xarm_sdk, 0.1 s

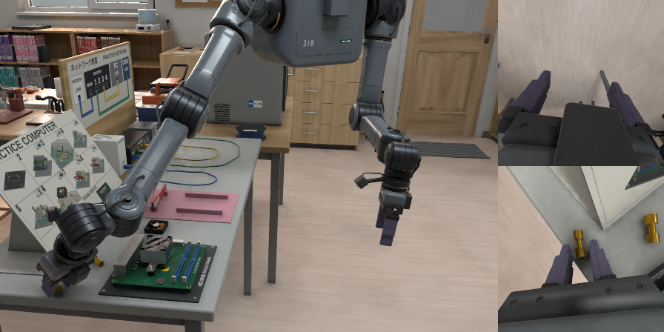R 247 -795 802, -51 -25 -82, -45 89 1, 30. L 389 -17 779, 1 -12 -99, 77 -63 9, 94. Base. Camera 1086 -823 1360, -81 46 -37, 49 87 1
right.set_servo_cartesian([247.2, -795.0, 802.1, 179.6, -35.0, -153.2])
right.set_gripper_position(271)
left.set_servo_cartesian([389.5, -17.2, 779.1, 175.0, 5.1, 50.0])
left.set_gripper_position(850)
base.move(0.0, 0.0, 0.0)

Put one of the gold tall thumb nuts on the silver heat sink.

right.set_servo_cartesian([246.4, -795.8, 799.5, 179.8, -34.9, -153.2])
base.move(0.1, -0.1, 0.0)
